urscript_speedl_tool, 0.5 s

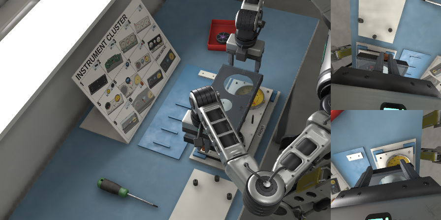R 167 1135 1094, 0 100 3, 91 1 -42, 77. L 19 1133 784, -2 100 -2, -91 -1 42, 12. Base. Camera 1245, -6 77 63, 100 8 0

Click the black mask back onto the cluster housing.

speedl(in_tool([0.043, 0.053, 0.092, 0.00, 0.00, 0.00]), a=5) # right
rq_move(78) # right
speedl(in_tool([-0.044, -0.053, 0.091, 0.00, 0.00, 0.00]), a=5) # left
rq_move(236) # left
set_base([0.000, 0.000, 0.000])
